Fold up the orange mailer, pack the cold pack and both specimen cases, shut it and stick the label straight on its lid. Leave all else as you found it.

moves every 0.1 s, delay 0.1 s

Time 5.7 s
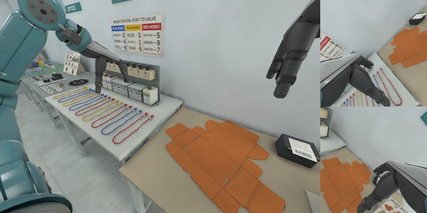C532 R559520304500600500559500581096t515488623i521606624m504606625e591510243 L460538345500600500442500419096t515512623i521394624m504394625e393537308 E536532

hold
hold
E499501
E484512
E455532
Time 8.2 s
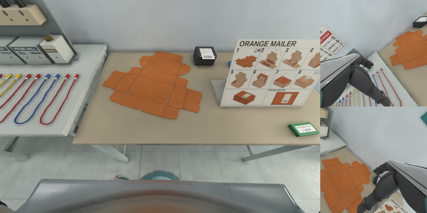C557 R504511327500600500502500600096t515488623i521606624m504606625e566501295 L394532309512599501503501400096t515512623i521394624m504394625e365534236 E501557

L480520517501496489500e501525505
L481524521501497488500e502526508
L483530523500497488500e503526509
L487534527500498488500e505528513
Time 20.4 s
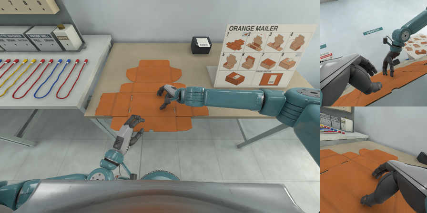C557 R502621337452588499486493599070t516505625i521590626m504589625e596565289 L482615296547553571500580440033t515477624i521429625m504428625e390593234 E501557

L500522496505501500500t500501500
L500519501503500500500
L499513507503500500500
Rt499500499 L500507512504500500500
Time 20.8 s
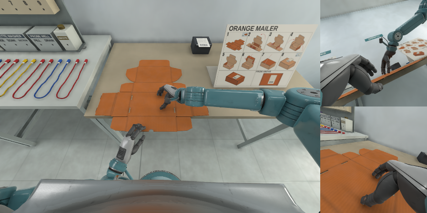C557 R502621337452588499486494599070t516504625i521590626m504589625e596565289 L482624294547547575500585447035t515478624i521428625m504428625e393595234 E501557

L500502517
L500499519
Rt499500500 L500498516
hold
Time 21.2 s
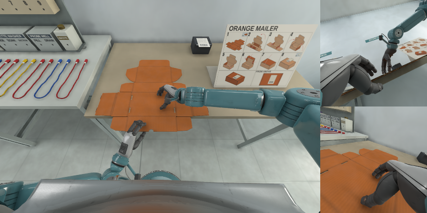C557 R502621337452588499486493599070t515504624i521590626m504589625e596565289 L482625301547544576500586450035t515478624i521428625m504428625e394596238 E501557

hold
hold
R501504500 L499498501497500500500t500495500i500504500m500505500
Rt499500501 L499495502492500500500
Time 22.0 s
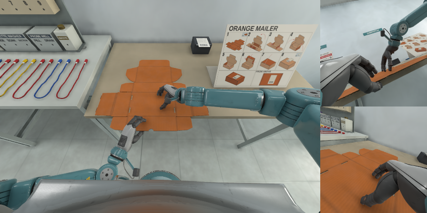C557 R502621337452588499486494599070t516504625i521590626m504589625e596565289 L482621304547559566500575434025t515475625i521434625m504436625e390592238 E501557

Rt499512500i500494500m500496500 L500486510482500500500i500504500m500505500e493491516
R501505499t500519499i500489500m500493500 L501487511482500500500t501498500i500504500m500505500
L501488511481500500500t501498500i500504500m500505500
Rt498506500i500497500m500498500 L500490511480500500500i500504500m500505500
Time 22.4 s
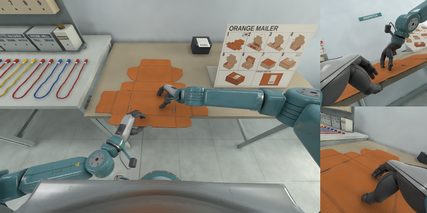C557 R502620337452588499486494599053t518516625i521582626m505586625e596565289 L482616307547574548500555416024t514480625i521439625m504442625e388589246 E501557

R501506500t497496500i500502500m500501500 L500492511480500500500i500504500m500505500
R501506501t497492500i500505500 L500494512480500500500i500504500m500505500
R501505502t497491500i500505499m499502500 L500495514480500500500i500504500m500504500
R501505502t497490501i500504500 L500495515480500501500i500504500e503485532
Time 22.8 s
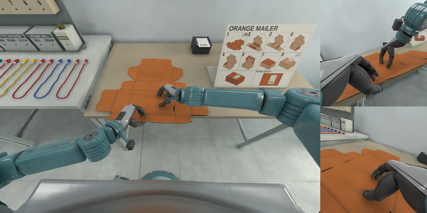C557 R502620337452588499486493599051t519518624i521583626m505585625e596565289 L482613311548584525500528404021t513481625i521443625m504448625e388584257 E501557

R501505502t497491501i500503500m499503501 L500497516480500501500i500505500e504484531
R501505503t497491500i500502500 L500498517480499500500t502493499i500502500e505485528
R501505503i500502500 L500498517480499500500t503483497i499505497m500503498
L500499516480499500500t504470492i499513493m500508496
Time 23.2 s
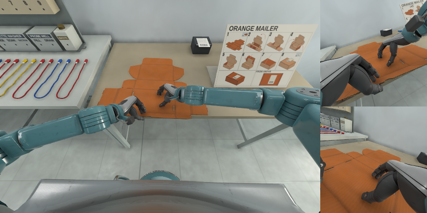C557 R502621339452588500486493599062t518511625i521587626m504587625e595565290 L482612316547588500499500400016t513480625i521448625m504449625e390578269 E501557

Rt498497500 L499501515479499500500t506459484i498520488m501514492
Rt498497500 L499504512480499501500t506461483i498517490m501517490
Rm500502500 L498507506486499501500t506464483i499511494m502518491
R501504500 L498507501
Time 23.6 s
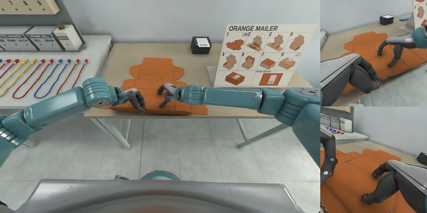C557 R502621339452588500486493599064t517508625i521588626m504587625e595565290 L482611321547585477499475403000t514469623i520459620m504448626e394575276 E501557

Li499513492
Lm501518489
L498508498497500501500
hold
Rt498497500 L500508503497503501500
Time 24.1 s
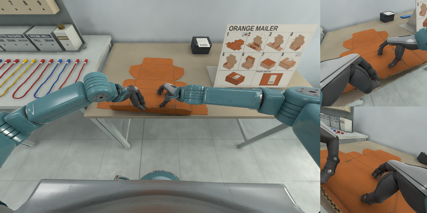C557 R502621339452588499486493599064t517508625i521588626m505587625e595564290 L482610321547585476499474404000t514468623i520458620m505448626e394575276 E501557

R500501500 L501508507497506501500
R501482500499502500500 L500508506497505501500
R501461500499503502500e508480504 Lm500514492
R505453498499504503500t499498500i500501500e513475502
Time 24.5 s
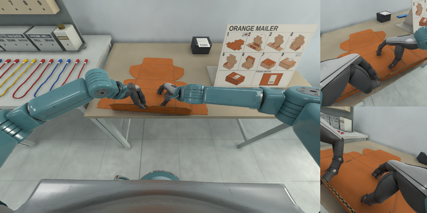C557 R502615339452588500488494599068t516506625i521588626m504589625e597561291 L483610323546585473493473404000t514468623i520458620m505452625e395574278 E501557

R511460493499503503500e517479497
R525475484499503503500e528488485
R537489476499504503500e538495473
R543497472499504503500e542496465
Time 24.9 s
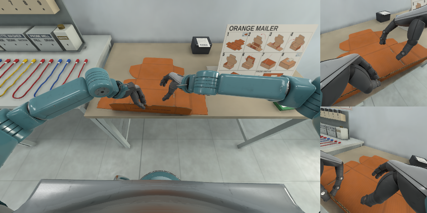C557 R510601334448585502494494600070t515504625i521589626m504589625e608555285 L483610323546585472493472404000t514468623i520458620m505452625e395574278 E501557

R544498471499503503500e542494460
R544498471498503503500e539492456
R541501474499503503500e533492456 Li499514492m500512493
R526518488499502502500
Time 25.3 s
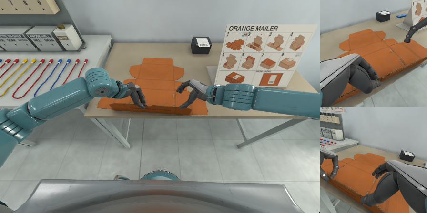C557 R528600322444583504500495600070t515504625i521589626m504589625e625552266 L483610323546585472493472404000t514468623i520458620m505452625e395574278 E501557

R510535504
R502533517 L499508500
R502519522
R502507524
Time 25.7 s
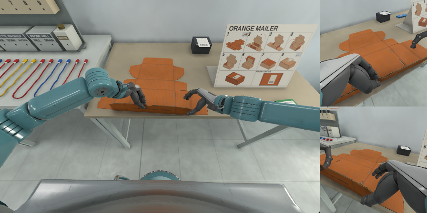C557 R533611324443582503501496600070t515504625i521589626m504589625e624556266 L483610323546585472493472404000t514468623i520458620m504452625e395574278 E501557

R500500524
R495497525
R490497525e487497520
R482497524t500503500e483499523
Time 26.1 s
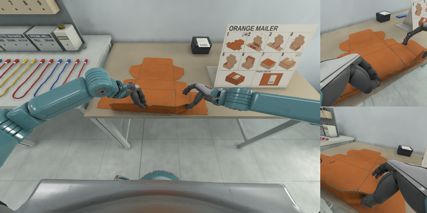C557 R532611334443582503501497600072t515502625i521589626m504589625e619556273 L483610323546585472493473404000t514468623i520458620m504452625e395574278 E501557

R475497521e479503523
R470498512e478506521
R467500502t501503500e478509518
R465502489e480514512 Li499514490m501511493
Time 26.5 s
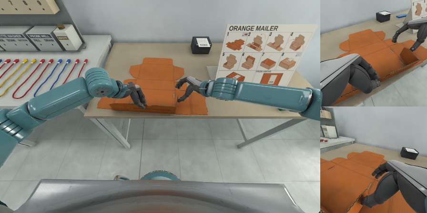C557 R521610341443582503500496600070t514504624i521589626m504589625e610558282 L483610323546585472493473404000t514468623i520458620m504452625e395574278 E501557

R467504480t502502500e482516508
R478503482
R491502491t502500500
Rt502499500
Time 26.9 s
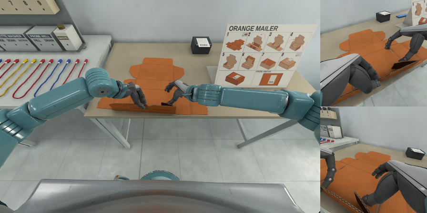C557 R510611335443582504501496600067t515507624i521589626m504589625e605562284 L483610323546585472493473404000t514468623i520459620m504452625e395574278 E501557

Rt502498500
hold
Rt501497500
hold
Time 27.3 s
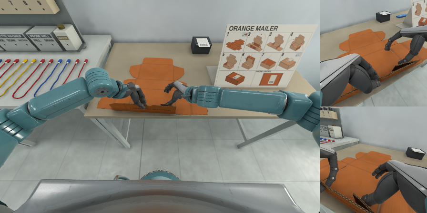C557 R509611334443582504501496600068t516506624i521589626m504589625e605562284 L483610323546585472493473404000t514468623i520459620m504452625e395574278 E501557

R499500500t500497499
Re500513494
Rt500497500e499526487
Re497531484
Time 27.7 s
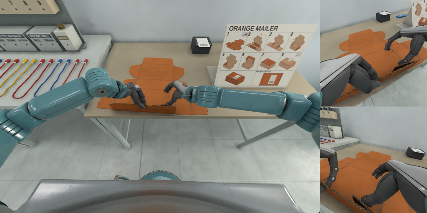C557 R509611334443582503501496600069t516505624i521589626m504589625e605568281 L483610323546585472493473404000t514468623i520459620m504452625e395574278 E501557

Re495531483
R500501500e492531482
Rt500499500e490531482
Rt499499500e487531481
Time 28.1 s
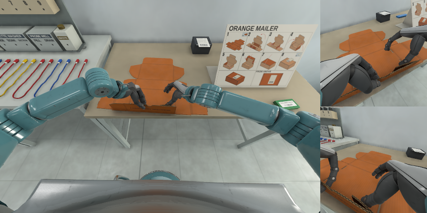C557 R509611334443582503501496600071t516504624i521589626m504589625e602581274 L483610323546585472493473404000t514468623i520458620m504452625e395574278 E501557

Re484531480
Re481530480 Li499514491m501510494
R500501500e478529480
Re474528479
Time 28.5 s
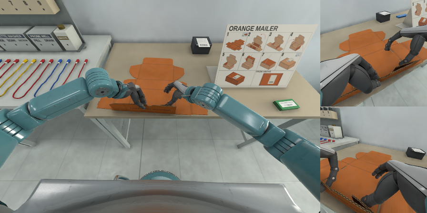C557 R509611334443582503501497600070t515504624i521589626m504589625e594594266 L483610323546585472493473404000t514468623i520458620m504452625e395574278 E501557

Rt500500499e474525481
R500501500
hold
hold
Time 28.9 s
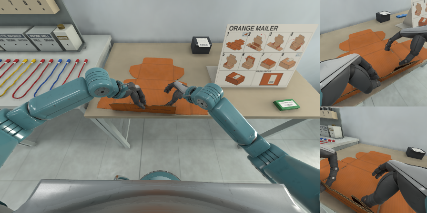C557 R509611334443582503501496600069t515505624i521589626m504589625e587600261 L483610323546585472493473404000t514468623i520458620m504452625e395574278 E501557

Rt499499500
hold
R505498506t500506501i500497500m500495501
R515495518t500512501i500491500m500489501
R521492523503498500500t500513500i500489499m500488500
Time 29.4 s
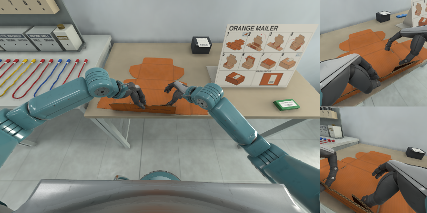C557 R511610336443582503501496600064t515508624i521587626m504586626e589598263 L483610323546585472493473404000t514468623i520458620m504452625e395574278 E501557

R520492515508492499500t500509500i500490500m500495500
R517493506512488498500t500502500i500495500m500495500 L499507499
R516494502513487498500t500498500i500500501m500499500 L500504498
R515494502513486498500t501508499i500495499m500495499 L501503493
